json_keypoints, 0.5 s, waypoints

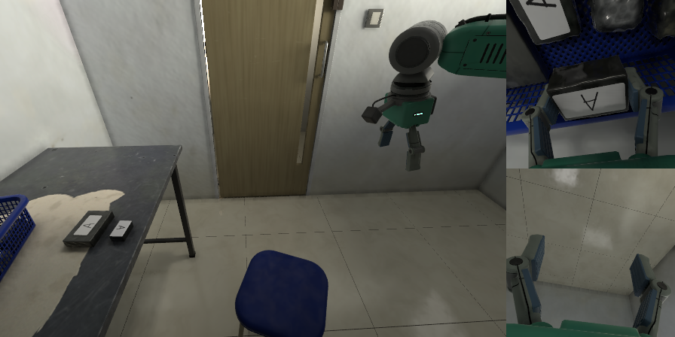R 509 -425 247, -2 -18 -98, 99 -13 0, 92. L 556 683 79, -1 17 -98, -100 -8 0, 68. Base. Head -12 33. Camera 131 -17 506, 82 -17 -55, -21 -98 0
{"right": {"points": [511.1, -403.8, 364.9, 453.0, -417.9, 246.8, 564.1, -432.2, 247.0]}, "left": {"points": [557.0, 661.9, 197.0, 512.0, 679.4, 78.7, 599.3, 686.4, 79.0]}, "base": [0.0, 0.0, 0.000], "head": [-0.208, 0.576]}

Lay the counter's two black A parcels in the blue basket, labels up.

{"right": {"points": [510.9, -404.7, 364.6, 452.9, -418.7, 246.3, 564.0, -433.0, 246.6]}, "left": {"points": [557.1, 661.5, 142.3, 517.4, 679.6, 24.0, 595.2, 685.0, 24.3]}, "base": [0.4, 0.2, -0.002]}
